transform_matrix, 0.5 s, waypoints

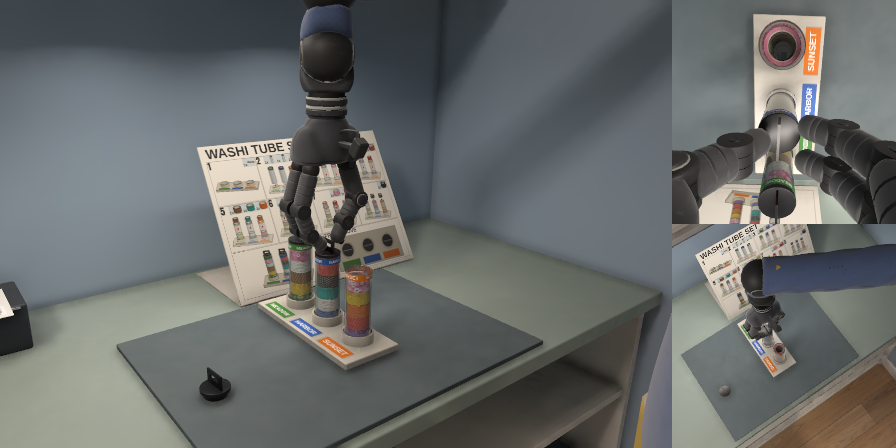R 826 -78 171, 0 0 -100, -12 99 0, 20, tips 0 -22 177, 15 20 178, -15 20 178. Base. Camera 80 304 442, 84 -45 -29, -47 -88 1
matrix: -0.993 -0.117 0.004 0.826 -0.117 0.993 0.001 -0.078 -0.004 0.001 -1.000 0.171; gripper: 0.020; thumb: 0.000 -0.022 0.177; index: 0.015 0.020 0.178; middle: -0.015 0.020 0.178
base: 0.000 0.000 0.000

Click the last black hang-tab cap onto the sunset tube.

matrix: -0.983 -0.182 0.001 0.788 -0.182 0.983 -0.003 0.003 -0.001 -0.003 -1.000 0.191
